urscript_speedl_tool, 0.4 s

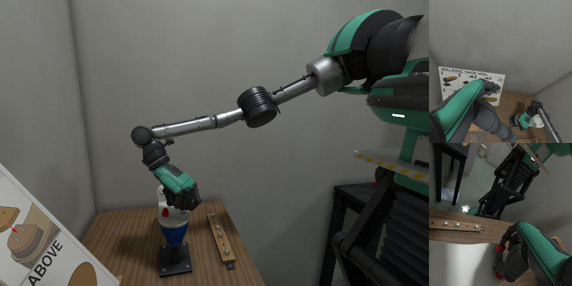R -80 313 500, 0 100 0, 95 1 -33, 5, tips 18 32 107, 18 60 108, 7 45 64, -10 42 57, -22 41 52. L -37 -151 229, -13 68 72, 85 -29 43, 96, tips 15 12 123, 21 -106 124, 4 -106 125, -13 -107 122, -28 -104 102. Base. Camera 494, 1 24 97, 100 -2 0

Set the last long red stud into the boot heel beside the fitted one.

speedl(in_tool([-0.004, 0.004, 0.013, 0.00, 0.00, 0.00]), a=5) # right
rq_move(255) # right
set_thumb([0.000, 0.000, 0.000]) # right
set_index([0.000, 0.000, 0.000]) # right
set_middle([0.000, 0.000, 0.000]) # right
set_ring([0.000, 0.000, 0.000]) # right
set_little([0.000, 0.000, 0.000]) # right
speedl(in_tool([0.000, 0.000, 0.000, 0.00, 0.00, 0.00]), a=5) # left
rq_move(0) # left
set_thumb([0.000, 0.000, 0.000]) # left
set_index([0.000, 0.000, 0.000]) # left
set_middle([0.000, 0.000, 0.000]) # left
set_ring([0.000, 0.000, 0.000]) # left
set_little([0.000, 0.000, 0.000]) # left
set_base([0.000, 0.000, 0.000])
